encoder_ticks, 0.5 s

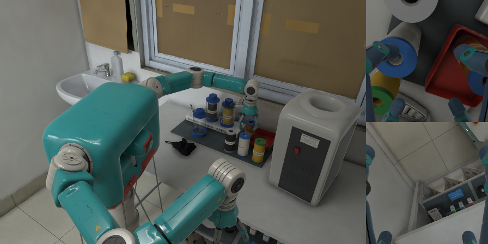R joints 75 52 -49 96 89 -108 -32, 478 -233 322, 0 0 -100, 0 100 0, 126, tips 0 -73 123, 72 0 123, 0 72 123, -72 0 123. L joints 36 77 -34 76 -97 87 147, 448 576 171, 1 0 -100, -80 60 -1, 77, tips 0 45 123, 45 0 123, 0 -45 123, -45 0 123. Torso joints 472. Base. Camera 549 -751 1020, -27 79 -54, 95 33 0
2897,2645,1494,3143,3062,818,1679,126,0,-73,123,72,0,123,0,72,123,-72,0,123,2461,2923,1660,2916,939,3039,3721,77,0,45,123,45,0,123,0,-45,123,-45,0,123,472,0,0,2048

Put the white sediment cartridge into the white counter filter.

2896,2645,1494,3144,3061,819,1680,126,0,-73,123,72,0,123,0,72,123,-72,0,123,2451,2926,1649,3002,943,3030,3546,78,0,45,123,46,0,123,0,-46,123,-46,0,123,472,0,0,2048
